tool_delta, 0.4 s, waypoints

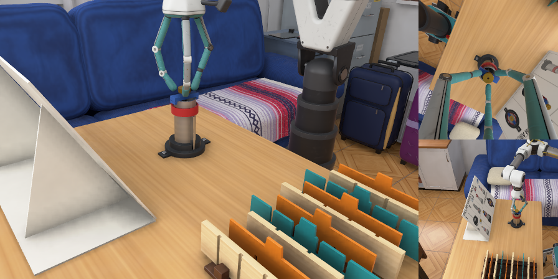R -47 245 744, 0 100 0, -77 0 -63, 36, tips 0 -25 200, 21 13 200, -21 12 199. Camera 391, 1 44 90, 100 -2 0

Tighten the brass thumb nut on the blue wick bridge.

R501501500500500390493t500507500i495497500m504497501
